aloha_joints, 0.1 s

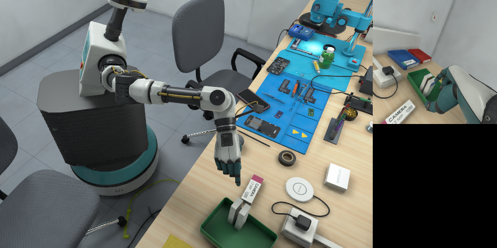R joints 14 122 53 -108 75 -90, 470 -779 154, 17 -37 -91, -38 -88 29, 37, tips 15 11 124, 15 82 125, 6 43 74, -10 41 66, -22 39 60. Torso joints 41. Camera 215 -1191 911, 15 64 -75, 97 -23 -1
[0.240, 2.131, 0.931, -1.893, 1.302, -1.570, 0.39, 0.015, 0.011, 0.124, 0.015, 0.082, 0.125, 0.006, 0.043, 0.074, -0.010, 0.041, 0.066, -0.022, 0.039, 0.060, 0.041]

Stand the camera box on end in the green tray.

[0.131, 2.179, 0.876, -1.789, 1.236, -1.825, 0.38, 0.015, 0.011, 0.124, 0.015, 0.082, 0.125, 0.006, 0.044, 0.073, -0.010, 0.041, 0.065, -0.021, 0.039, 0.060, 0.041]
